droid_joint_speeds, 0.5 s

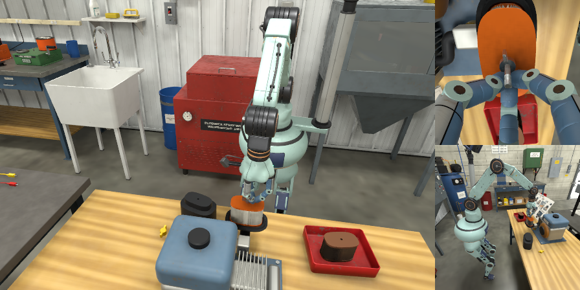R joints -1 29 93 0 52 -154, 520 12 198, -1 0 -100, -91 42 1, 0, tips 0 -6 147, 8 6 147, -5 5 146. Torso joints 287. Base. Camera 1132 89 740, -82 -26 -51, -30 95 1

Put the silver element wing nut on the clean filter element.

[0.03, 0.06, -0.10, 0.02, 0.05, 1.77, 1.00, 0.000, 0.006, -0.003, -0.007, -0.004, -0.006, 0.006, -0.004, -0.004, 0.000, 0.000, 0.000, 0.000]
